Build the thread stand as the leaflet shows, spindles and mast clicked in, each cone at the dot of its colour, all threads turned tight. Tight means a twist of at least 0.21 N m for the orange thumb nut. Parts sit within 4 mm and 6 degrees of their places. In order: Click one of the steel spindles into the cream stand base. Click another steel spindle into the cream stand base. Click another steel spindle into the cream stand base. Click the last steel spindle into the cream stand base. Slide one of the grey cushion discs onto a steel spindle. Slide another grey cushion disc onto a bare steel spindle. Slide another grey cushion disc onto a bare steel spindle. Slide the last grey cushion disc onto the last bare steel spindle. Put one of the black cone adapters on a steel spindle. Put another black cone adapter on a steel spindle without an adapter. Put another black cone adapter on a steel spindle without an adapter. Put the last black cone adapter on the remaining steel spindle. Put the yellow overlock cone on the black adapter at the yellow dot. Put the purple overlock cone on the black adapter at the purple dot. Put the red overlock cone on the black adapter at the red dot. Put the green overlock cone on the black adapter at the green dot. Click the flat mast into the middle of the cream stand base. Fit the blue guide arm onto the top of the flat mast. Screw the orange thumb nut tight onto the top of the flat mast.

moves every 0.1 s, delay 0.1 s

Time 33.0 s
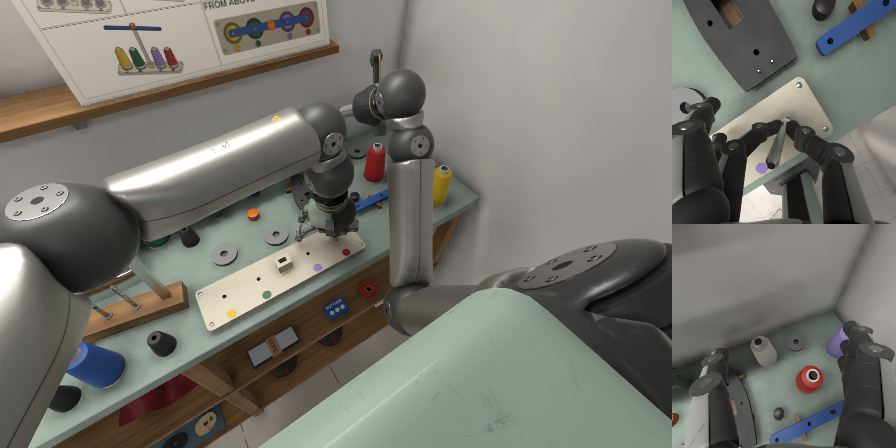C551 R517594410482558580598500522126t500425645i523574647m500574647r477574647e535628305 L501634353503597526600500490001t500510644i523423645m500491646r477423645e443554289

L500495499t500481490m500532481
L500492498t500483492m500529484
L500491498t500485493m500527485
L499492498499500500500t500486494m500525487
L499494499t500486494m500524488
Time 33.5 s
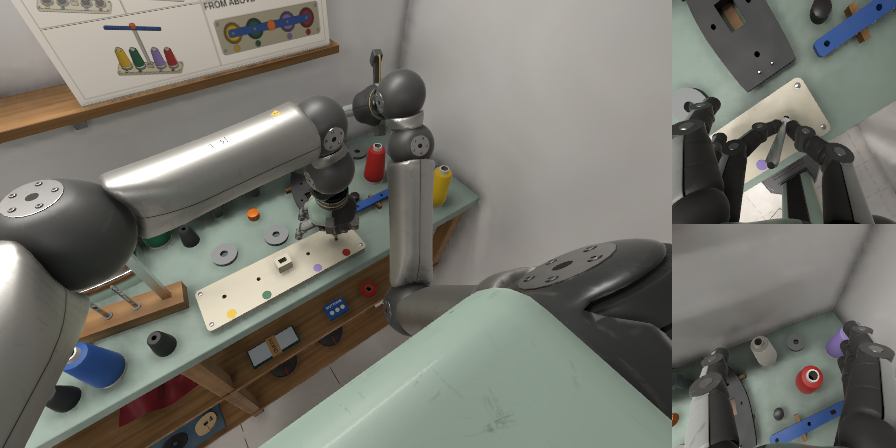C551 R517594410482558580598500522126t500425645i523574647m500574647r477574647e535628305 L501631353503597526600500490001t500511644i523423645m500491646r477423645e443553289

Lt500487494m500523488e502503500
L500498498m500522488
Lt500487494m500522489
Lm500521489
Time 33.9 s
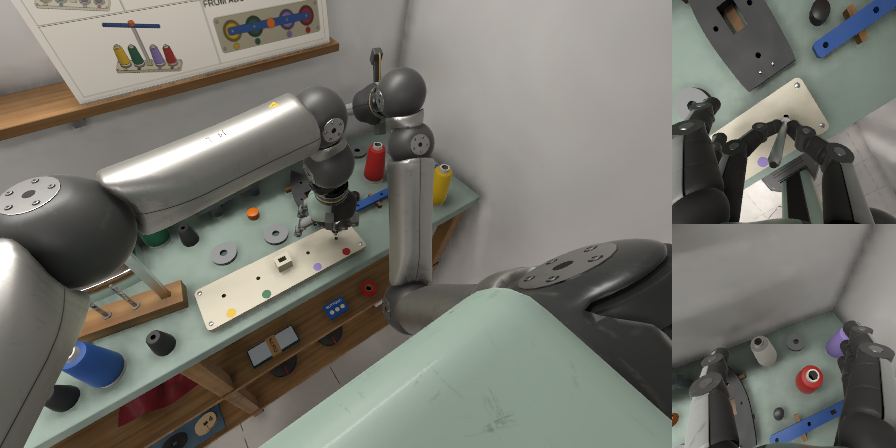C551 R517593410482558580598500522126t500425645i523574647m500574647r477574647e535628305 L501629353503597525600499490002t500511644i523423645m500491646r477423645e443552289

hold
Lt500488495
hold
Lm500521490
hold
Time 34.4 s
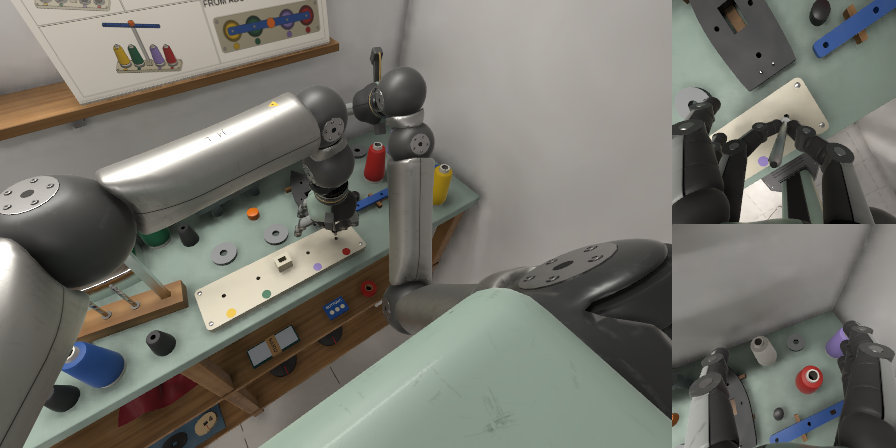C551 R517593410482558580598500522126t500425645i523574647m500574647r477574647e535628305 L501629353503597525600500490002t500511644i523423645m500491647r477423645e443552289

hold
hold
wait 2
L499500499t500481491i500498500m500529483r500498500
L499503499t500477487i500499500m500535476
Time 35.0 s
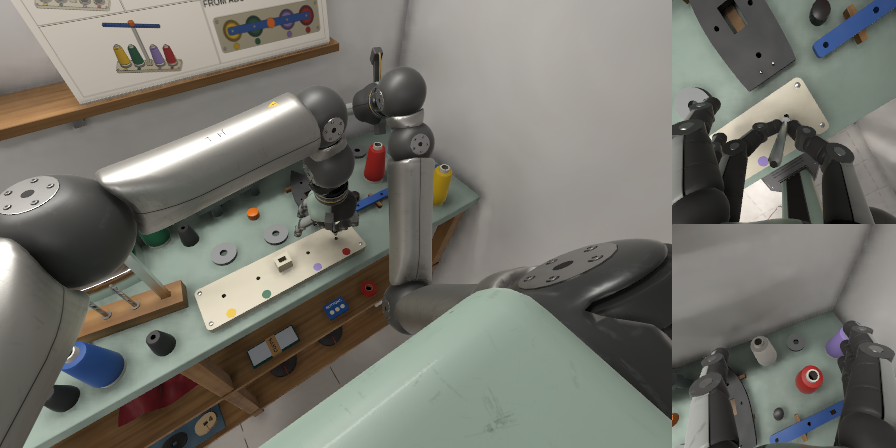C551 R517593410482558580598500522126t500425645i523574647m500574647r477574647e535628305 L501629353503597525600500490002t500511645i523422645m500492647r477423645e443552289

L499505499t500476487m500536476r500499500e501498500
L499505499r500501500e503500501
L500503499t500482491i500502501m500529482r500502501
L500501498t500488495i500503501m500521489r500504501
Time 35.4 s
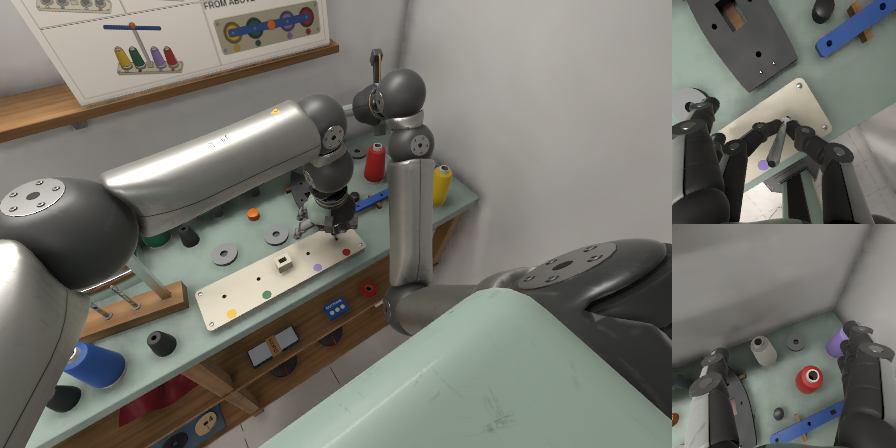C551 R517594410482558580598500522126t500425645i523574647m500574647r477574647e535628305 L501632353503597525600500490001t500510644i523422645m500492647r477422645e443553289

Lt500490496i500502501m500519491r500502501
hold
Lt500489495i500499500r500499500
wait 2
L499495498t500490496m500516492
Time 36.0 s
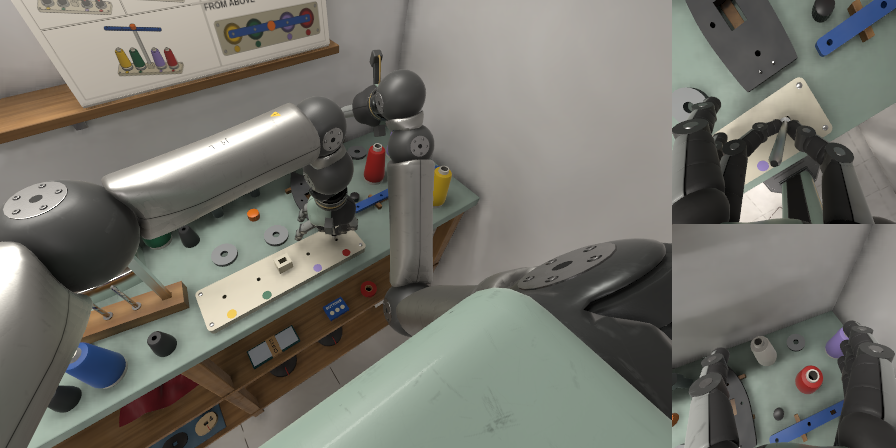C551 R517594410482558580598500522126t500425645i523574647m500574647r477574647e535628305 L501633353503597525600500490002t500511645i523423645m500491647r477423646e443554289

L499492498t500492497m500515493r500499500e501492501
L500493499m500514494e502490501
L500495499t500493497m500513494
Lm500512494
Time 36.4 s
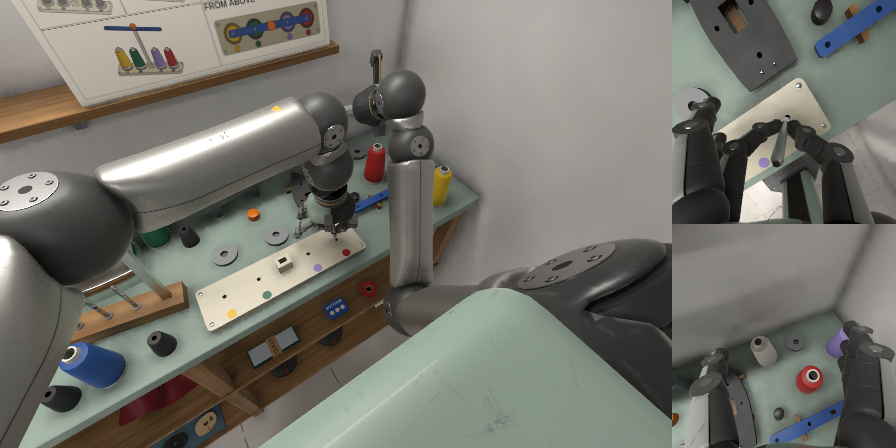C551 R517594410482558580598500522126t500425645i523574647m500574647r477574647e535628305 L501630353503597525600500490002t500512645i523422645m500491647r477422645e443551289

Lt500493497
Lm500511495r500500499
hold
L500499498t500494497i500499499
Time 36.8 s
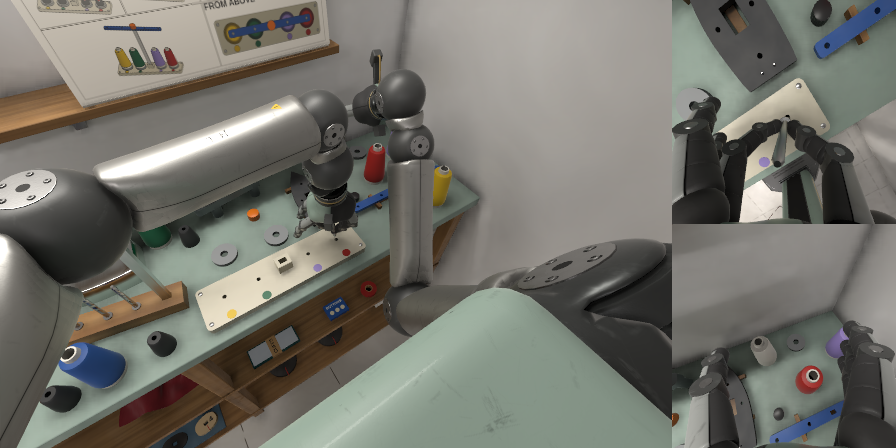C551 R517594410482558580598500522126t500425645i523574647m500574647r477574647e535628305 L501630353503597525600500490003t500512645i523422645m500491647r477423645e443551289

hold
Lr500499500
Li500499499
Li500499500r500499500
Le502505501
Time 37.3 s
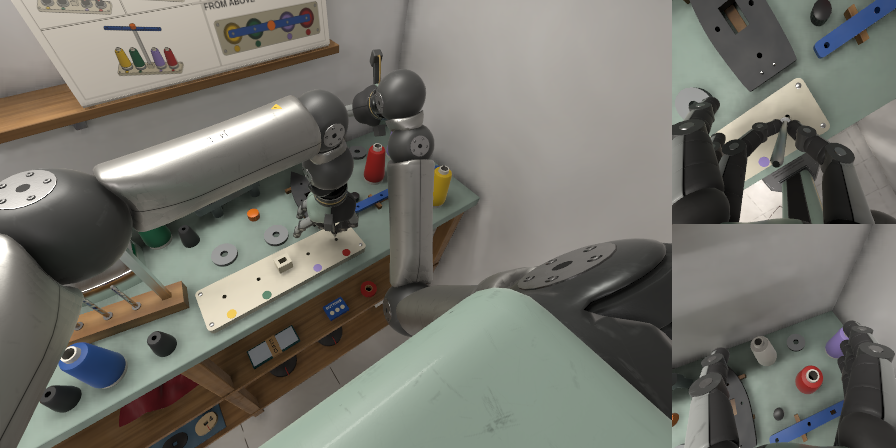C551 R517594410482558580598500522126t500425645i523574647m500574647r477574647e535628305 L501630353503597525600500490003t500512645i523421644m500491647r477421645e443551289

Le501510500
Re501500501
Le502506500
hold
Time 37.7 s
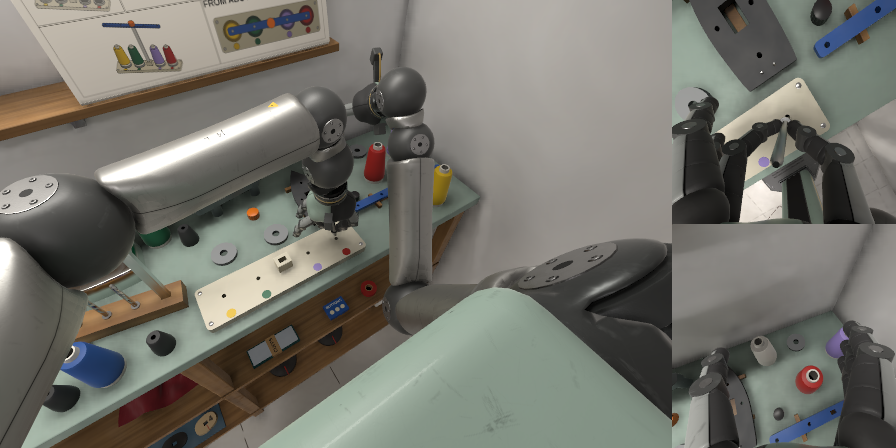C551 R517594410482558580598500522126t500425645i523574647m500574647r477574647e535628305 L501630353503597525600500490003t500512645i523421645m500491647r477421644e443553289

hold
hold
hold
Lt500492497i500499499m500512494r500499499
L500501498t500489495m500518491
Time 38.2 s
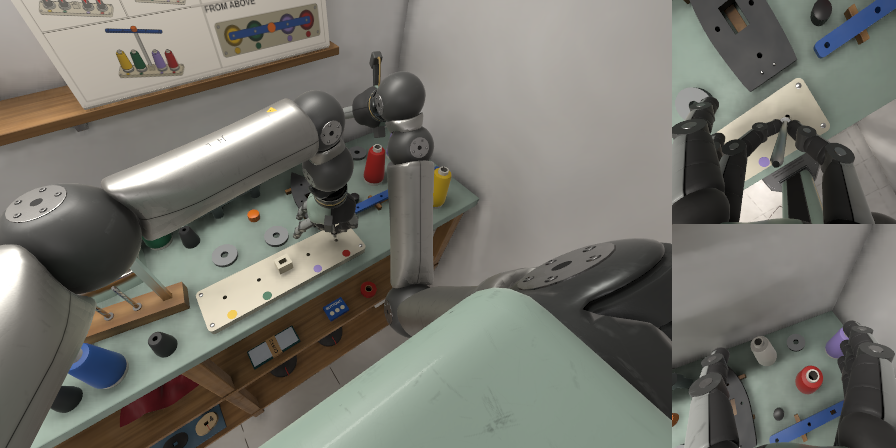C551 R517595410482558580598500522126t500425645i523574647m500574647r477574647e536628304 L501631353503597525600500490003t500512645i523421645m500491647r477421644e443555289

L500502498t500488495i500500499r500500499e501506500
Li500501501m500518491r500501501e502510500
Le503511500
L499499498e501510499
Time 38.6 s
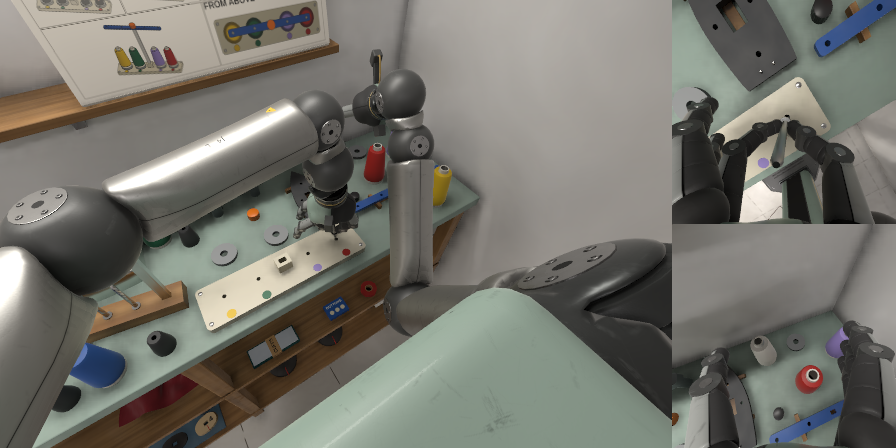C551 R517594410482558580598500522126t500425645i523574647m500574647r477574647e535628305 L501631353503597525600499490002t500511645i523421644m500491647r477421644e443556289

L500502498e502511499
L500503498
L501504498
L500504499
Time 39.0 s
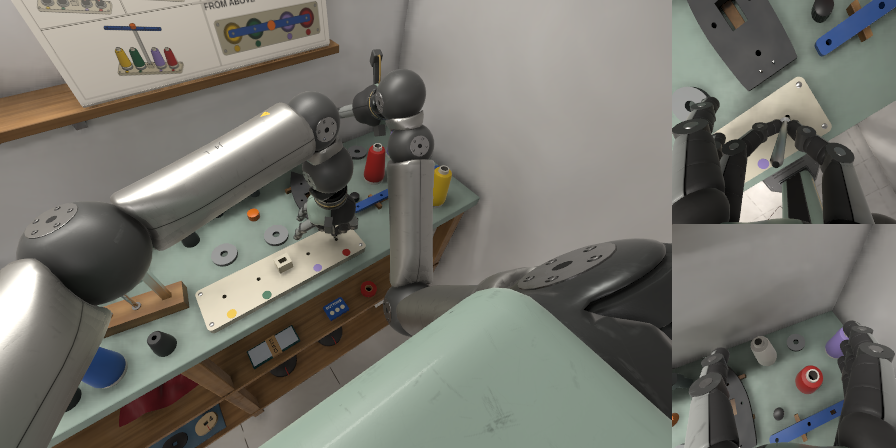C551 R517594410482558580598500522126t500425645i523574647m500574647r477574647e536628305 L501632353503597525600499490002t500511645i523421645m500491647r477421645e443560289

L500505499e502508499
L499505499e500510498
L500505498e502508499
L499506498t500487494i500501500m500522489r500501500e501506499
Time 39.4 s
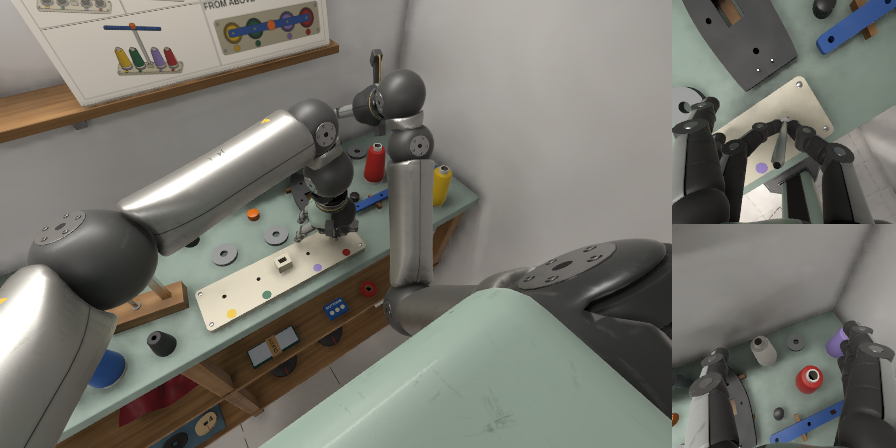C551 R517594410482558580598500522126t500425645i523574647m500574647r477574647e535628305 L501634353503597525600499490002t500511644i523421645m500491646r477421645e443563289

L500507498t500484493m500525486e502507499
L499509499t500482491m500528483e501510498
L499510499t500480490m500531481
L499510499t500478488m500534479
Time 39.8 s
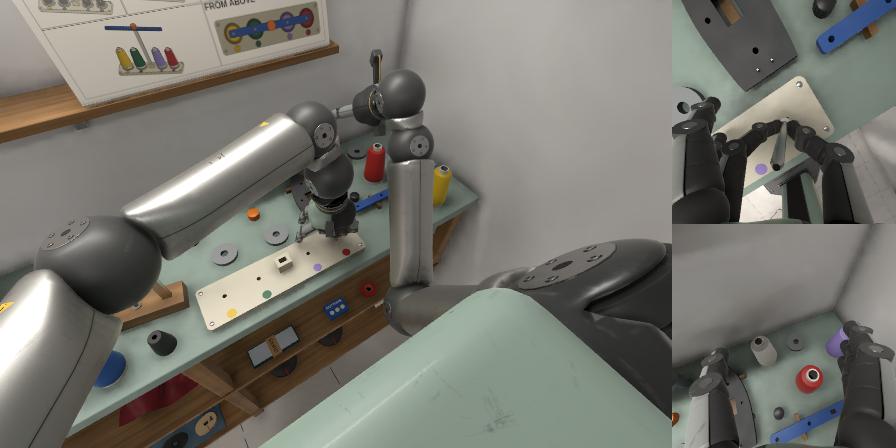C551 R517594410482558580598500522126t500425645i523574647m500574647r477574647e536628305 L501635353503597526600499490001t500510644i523422645m500491646r477422645e444565289

Lt500478488m500536478
hold
hold
L500505498t500480490m500534480e499497500
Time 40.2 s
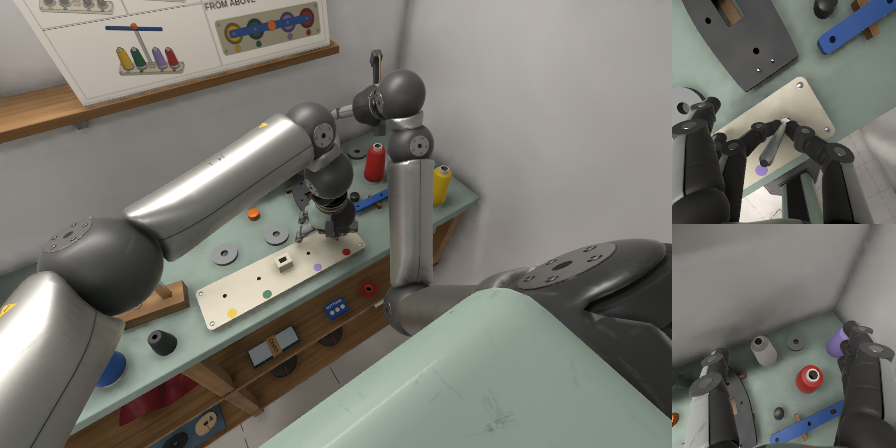C551 R517594410482558580598500522126t500425645i523574647m500574647r477574647e536628305 L501635354503597526600500490001t500509643i523422645m500491646r477422645e444565289

L500502498t500483492m500530483e500489502
L500498499t500485493m500528485e498482502
L500495498t500486494m500526487e498478502
L499494498t500486494m500524488
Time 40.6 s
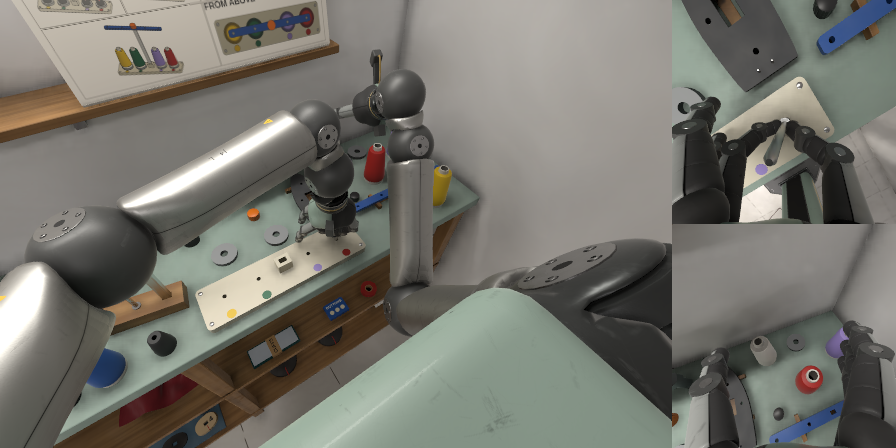C551 R517594410482558580598500522126t500425645i523574647m500574647r477574647e535628305 L501634353503597525600500490001t500510644i523422645m500491646r477422645e443560289

L499494497500501500500t500491497i500501500m500516493r500501500
Lt500494498m500510496
hold
Li500499500r500499500
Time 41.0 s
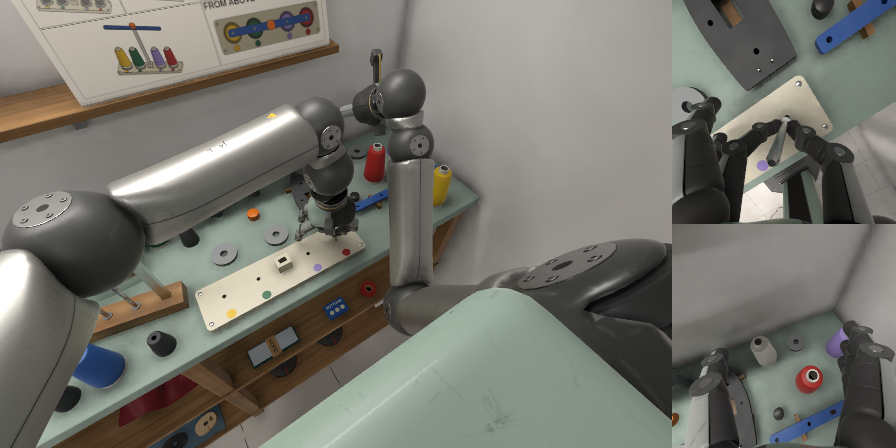C551 R517594410482558580598500522126t500425645i523574647m500574647r477574647e535628305 L501633352503597525599500489002t500511645i523423645m500491647r477423645e443557289

Li500498500m500510496r500498500
hold
hold
hold
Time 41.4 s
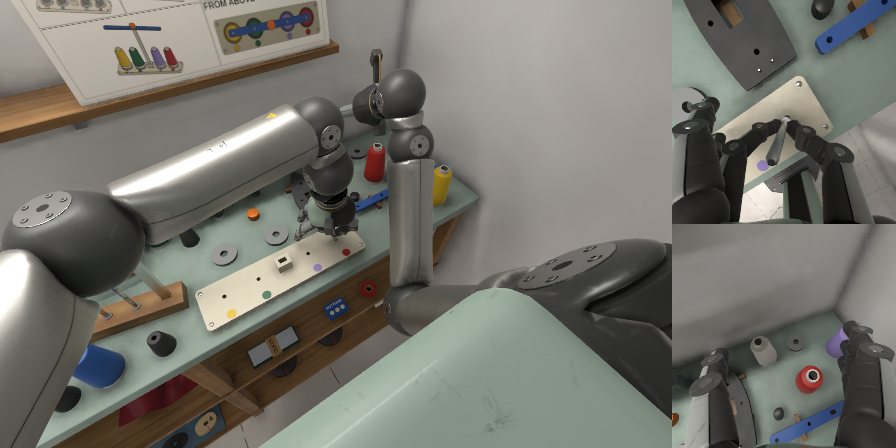C551 R517594410482558580598500522126t500425645i523574647m500574647r477574647e535628305 L501633352503597525599500489003t500511645i523421645m500491647r477421645e443557289

L498499498i500499499r500499499 B500498500
L496499497 B500496500
L494499496 B500493500
L493499494 B500492500
L491499493 B500490500
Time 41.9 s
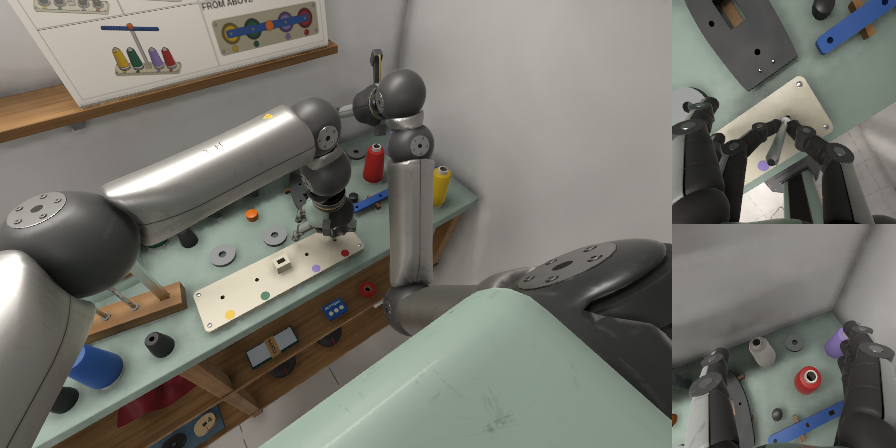C551 R517594410482558580598500522126t500425645i523574647m500574647r477574647e536628305 L500633352503597525599500489003t500511645i523421644m500491647r477421644e441557289

L490499492 B500488500
L488499492 B500487500
L489499491 B500486500
L487499490 B500485500
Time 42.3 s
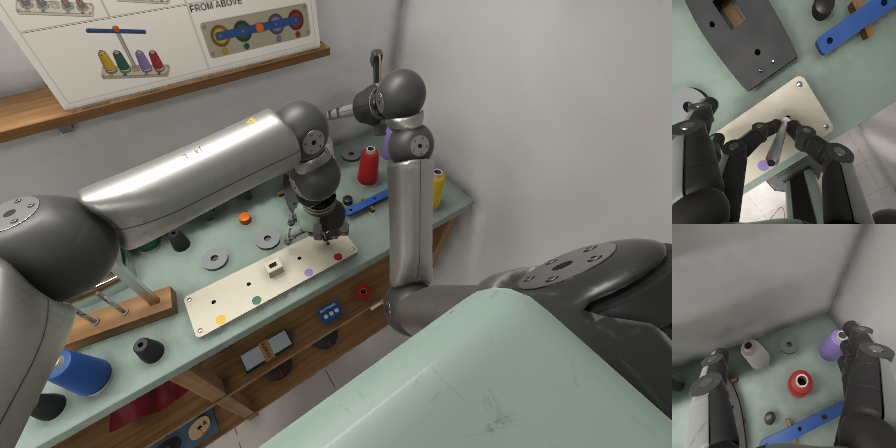C551 R517594410482558580598500522126t500425645i523574647m500574647r477574647e535628305 L495633349503597525599500489003t500511645i523420644m500491647r477420644e435557288

L486499490 B499484500
L487500491 B499485500
L486499490 B500484500
L486499490 B500484500
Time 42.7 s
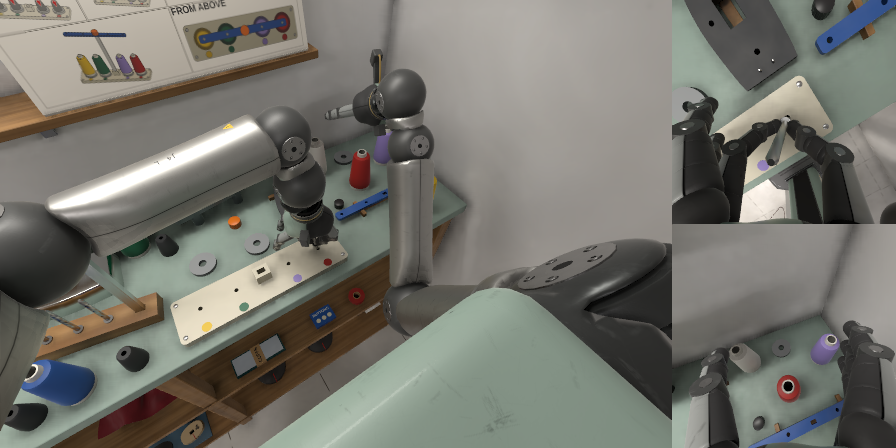C551 R517594410482558580598500522126t500425645i523574647m500574647r477574647e535628305 L490633346503597525599500489003t500511645i523420644m500491647r477420644e428558287

L487499491 B500485501
L488499492 B500486500
L489499492 B500487500
L490499492 B500488500
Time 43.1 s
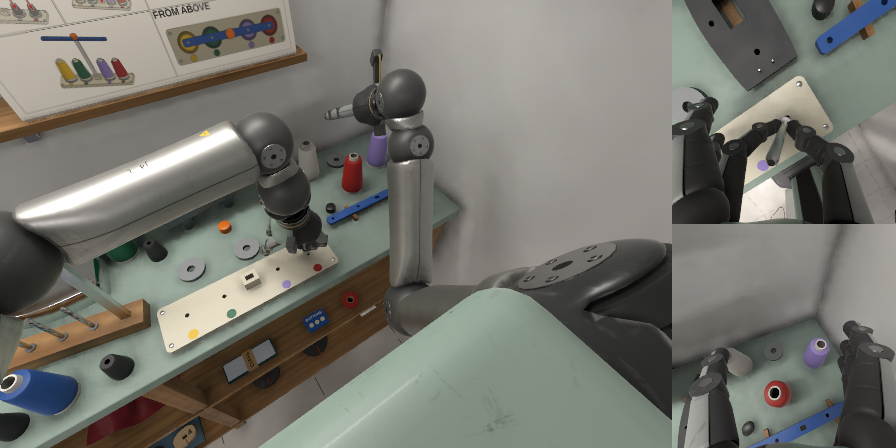C551 R517594410482558580598500522126t500425645i523574647m500574647r477574647e535628305 L484633342503597525599500489003t500511645i523420644m500491647r477420644e422559285

L492499494 B500491500
L493499495 B500492500
L495499495 B500494500
L496499496 B500496500
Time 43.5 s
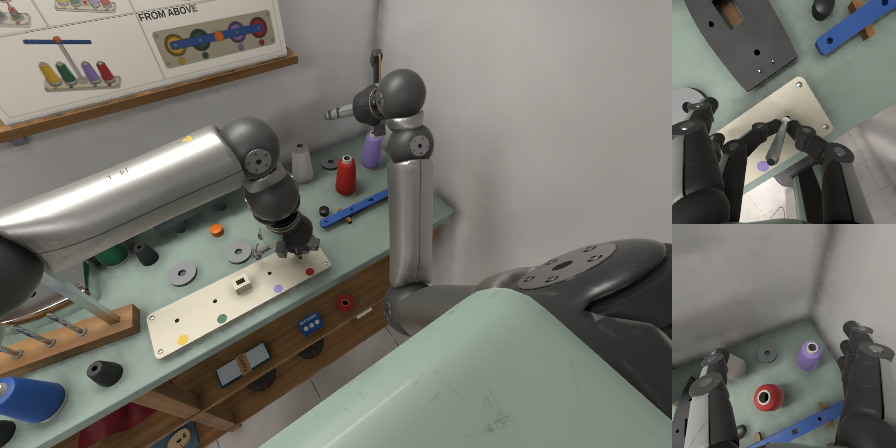C551 R517594410482558580598500522126t500425645i523574647m500574647r477574647e535628305 L481633340503597525599500489003t500511645i523420644m500491647r477420644e418559283

L498499498
hold
hold
L501498499501500502500
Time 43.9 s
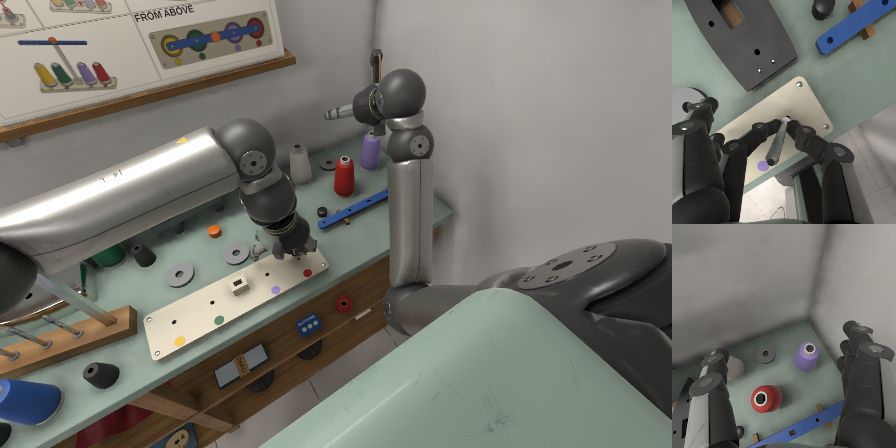C551 R517594410482558580598500522126t500425645i523574647m500574647r477574647e535628305 L480633339503597525599500489003t500511645i523420644m500491647r477420644e417559283

L502498499501500505500e511490505
L503498498501500506500e513485506
L503498498502500506500
L502499498502500506500e513487505
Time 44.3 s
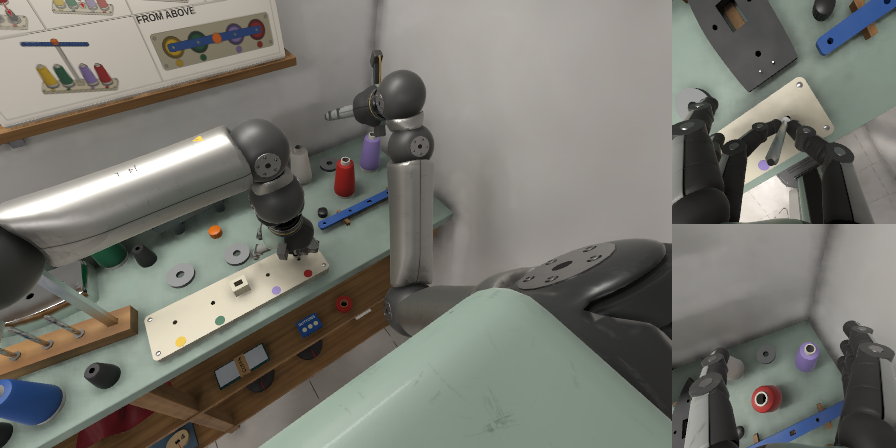C551 R517595410482558580598500522126t500425645i523574647m500574647r477574647e536628304 L481633339498597526599505489003t500511645i523420644m500491647r477420644e421556284

L501498499502500505500
L500498499501500503500e509489503
Le504488501
hold
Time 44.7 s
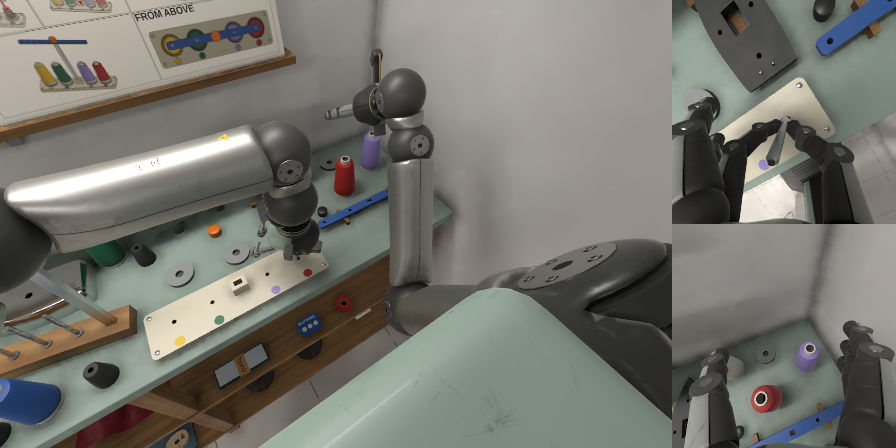C551 R517594410482558580598500522126t500425645i523574647m500574647r477574647e535628305 L481632339491596528599513489003t500511645i523420644m500491647r477420644e425551286

Le501493500
L500498499
hold
hold
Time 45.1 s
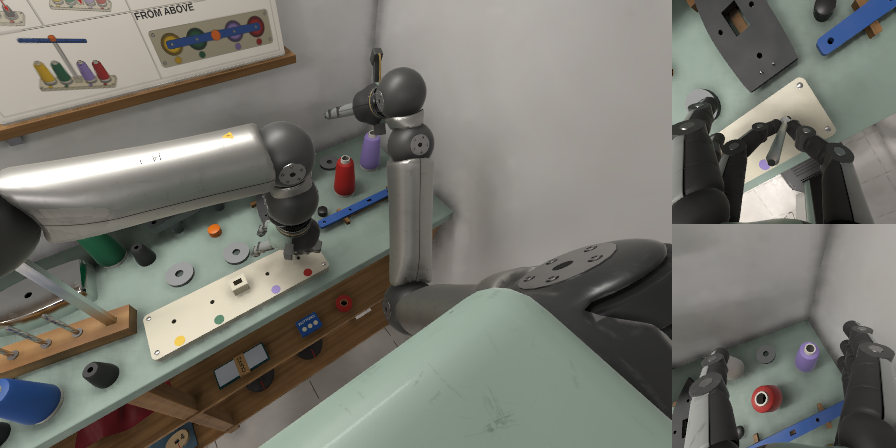C551 R517594410482558580598500522126t500425645i523574647m500574647r477574647e535628305 L481632339491596528599513489003t500511645i523420644m500491647r477420644e426547286

hold
L500500498t500490496i500499499m500514494r500499500
L501502498t500488494i500499500m500517492e503498501
L501504499i500501501r500501501e504494501
L501504499m500518492r500502501e504495501
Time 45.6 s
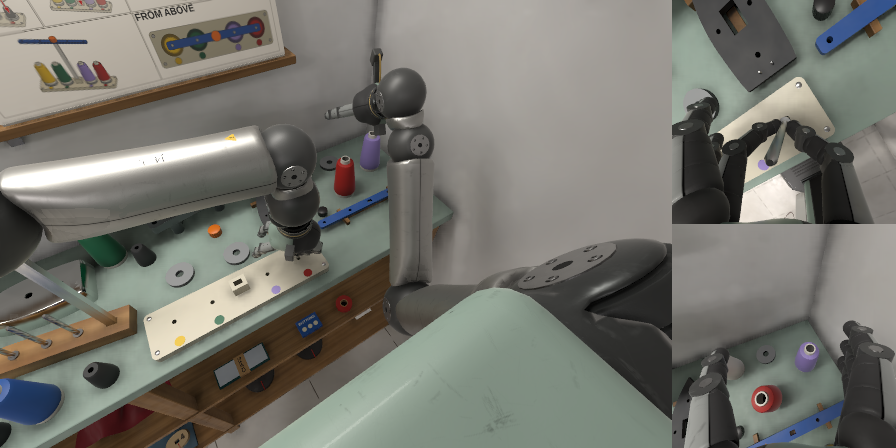C551 R517594410482558580598500522126t500425645i523574647m500574647r477574647e536628305 L481633339491596528599513489002t500510644i523420644m500491647r477420644e426546286

L500504498e504496501
L500504498e504496501
L500504499e504496501
L500504499e504496501
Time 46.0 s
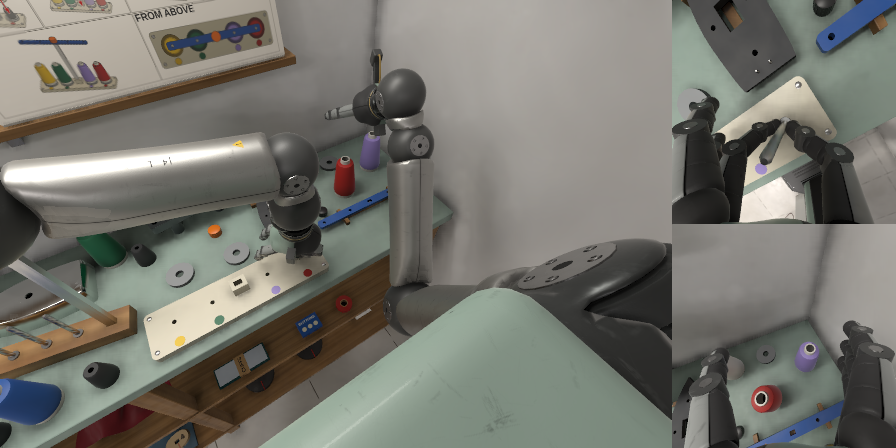C551 R517594410482558580598500522126t500425645i523574647m500574647r477574647e535628305 L482635339490596528599513489002t500510644i523421645m500491647r477421645e427544286

L499504498e501497500
L499504498
L500504499
L500504499
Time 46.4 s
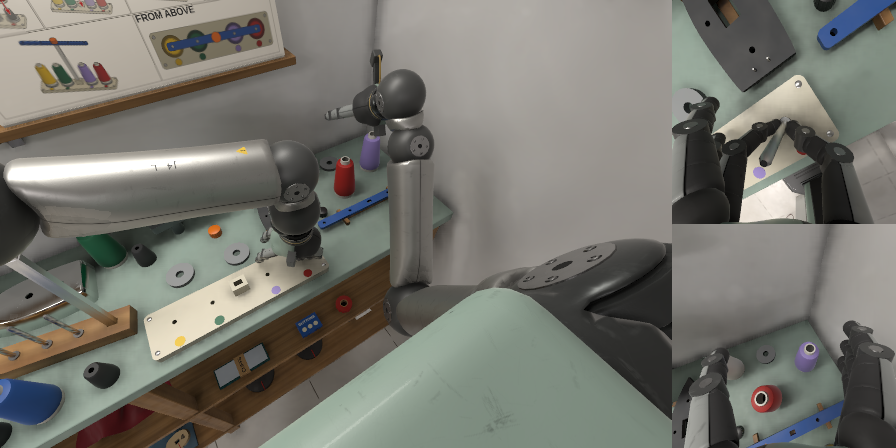C551 R517594410482558580598500522126t500425645i523574647m500574647r477574647e536628305 L481638339491596528599513489002t500510644i523421645m500491647r477421645e428543287

L500505499t500488495i500501500m500520490r500501500
L499507499t500486493m500524487
L499508499t500484492m500527485
L499510498t500482491m500531482
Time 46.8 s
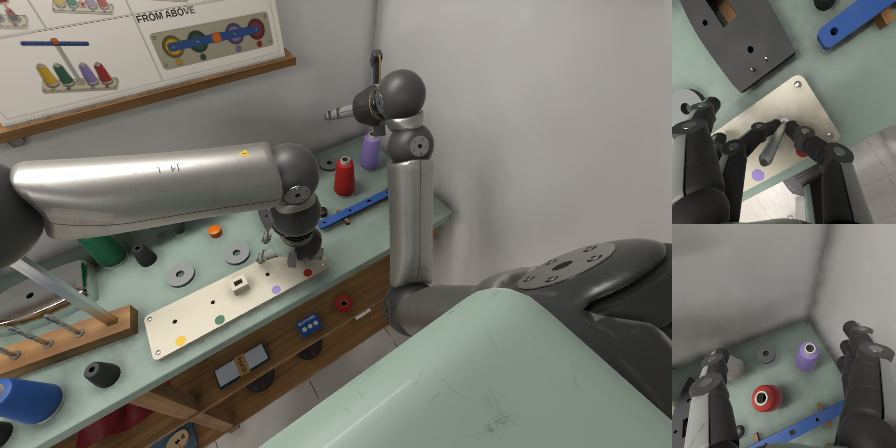C551 R517594410482558580598500522126t500425645i523574647m500574647r477574647e535628305 L482639340491595529599513489001t500509643i523422645m500490647r477422645e428544287

L499511499t500481490m500534480
L499513499t500479489m500537476
L499499499
Lt500480490
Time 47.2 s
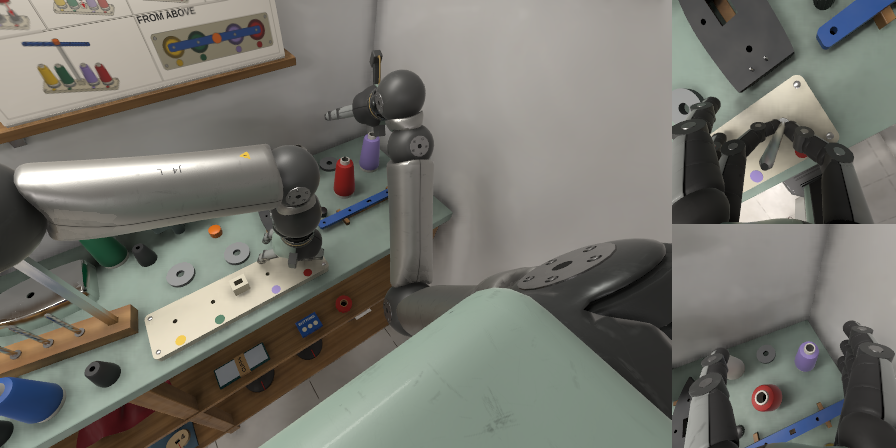C551 R517594410482558580598500522126t500425645i523574647m500574647r477574647e535628306 L482639340491595529599513490000t500508642i523422645m500490647r477422645e428545288

Lt500479489
hold
hold
hold
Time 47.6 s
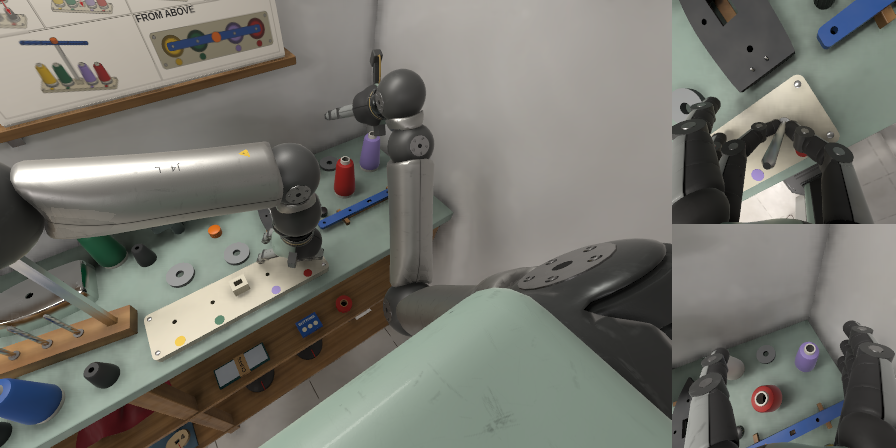C551 R517594410482558580598500522126t500425645i523574647m500574647r477574647e536628305 L482638340491595528599513489001t500509643i523422645m500491647r477422645e428544287

L499499499
L499497499
hold
Lt500480489m500533480
L500497499t500478487m500535477
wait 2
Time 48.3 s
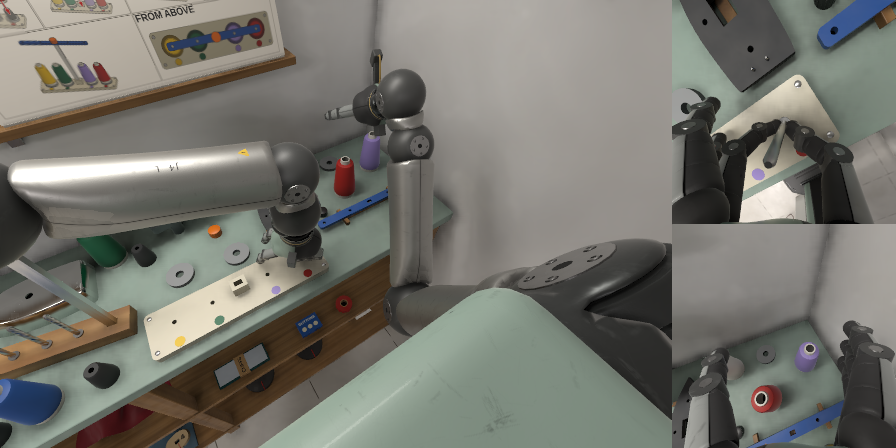C551 R517594410482558580598500522126t500425645i523574647m500574647r477574647e536628305 L482638339491596528599513489001t500509644i523422645m500491647r477422645e428544287

Lt500488495m500520491
Lt500501500m500501500
L499497499m500499500
L499497499
Lt500500499m500500499
L500498497t500498499m500502499
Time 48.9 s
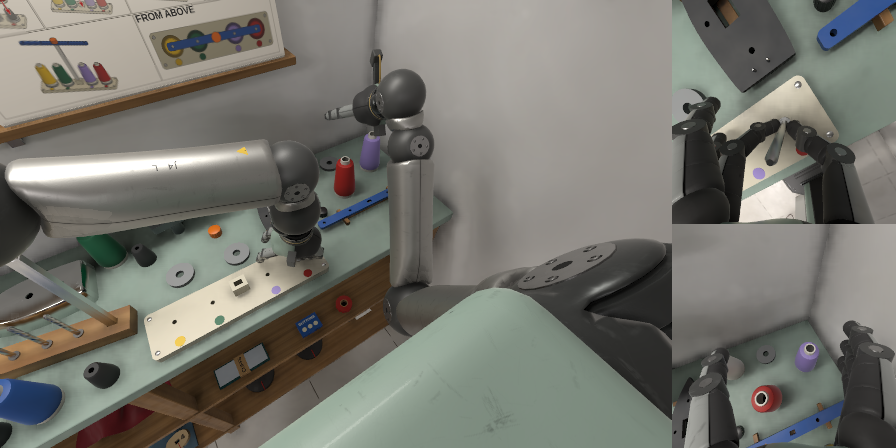C551 R517594410482558580598500522126t500425645i523574647m500574647r477574647e535628305 L482637340491595528599513489005t500512644i523422645m500489647r477422645e428543287

L502495492t500502499m500498499
L504492486t500507500i500492496m500493499r500492496e501488499
L504489482t500512501i500484491m500488499r500486492e502480498
L500487479500499500500i500483490m500490500r500486492e499481497
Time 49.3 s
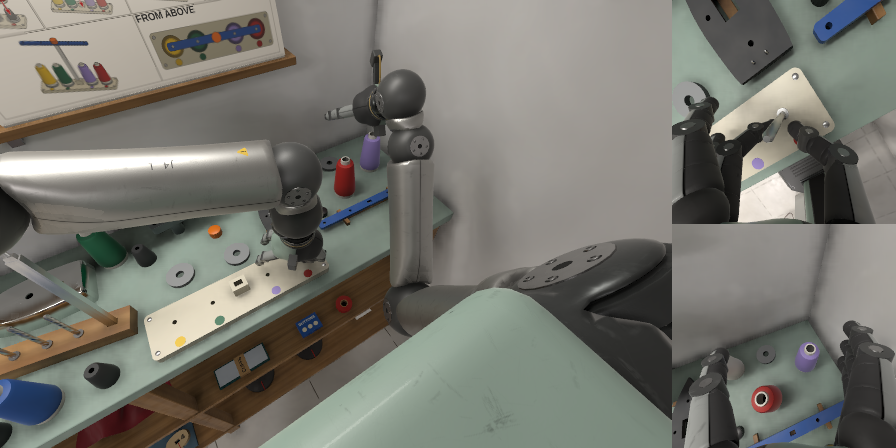C551 R517594410482558580598500522126t500425645i523574647m500574647r477574647e536628304 L483635336491595528599513489012t500515644i523418643m500485646r477418643e428541286

L489483473500498500500i500484490m500495501r500487492e488476492
L477478468500497499500i500490493r500490493e478465485
L468476466499497499500i500493495r500491494e470462479
L464476466499497499500r500494495e465470476
